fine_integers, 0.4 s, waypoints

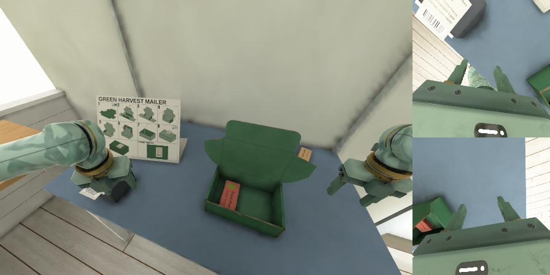R 392 -417 135, 1 0 -100, -43 -90 0, 70. L 412 256 147, 13 4 -99, 25 -97 0, 60. Base. Head 0 39. Camera 185 0 524, 78 0 -63, 0 -100 0
39211,-41713,13525,-30650,6867,-174,6994,41181,25604,14694,-30903,-3980,-2117,5991,0,0,0,2,6800

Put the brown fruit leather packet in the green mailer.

53779,-46583,12108,-30505,9741,-4254,7294,41210,25602,14674,-30903,-3979,-2110,5991,-1,15,-3,22,6800
